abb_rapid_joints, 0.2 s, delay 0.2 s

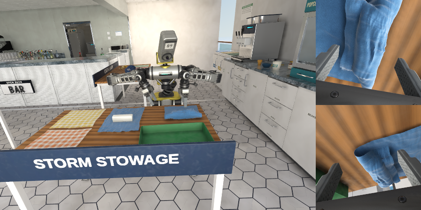R joints 90 49 -80 113 101 -75 -17, 414 -99 934, 6 42 -91, -99 16 0, 90. L joints 87 36 -77 103 90 -102 -22, 430 128 917, 0 0 -100, 100 1 0, 90. Torso joints 321. Base. Camera 1585 -16 1377, -93 -4 -38, -2 100 -6
T_ROB_R: MoveAbsJ [89.9,49.0,-80.3,113.1,101.1,-74.9,-17.0], vmax, fine, tool0;
T_ROB_R: g_MoveTo 89.7;
T_ROB_L: MoveAbsJ [87.0,35.8,-76.6,103.2,90.3,-101.8,-22.0], vmax, fine, tool0;
T_ROB_L: g_MoveTo 90.2;
Set_torso [321.3];
Set_base [0.0,0.0,0.0];

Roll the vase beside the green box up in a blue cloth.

T_ROB_R: MoveAbsJ [89.8,49.1,-80.5,113.2,100.9,-74.7,-16.9], vmax, fine, tool0;
T_ROB_L: MoveAbsJ [86.5,35.6,-76.8,103.2,89.8,-101.4,-21.5], vmax, fine, tool0;
Set_base [-0.1,0.0,0.0];
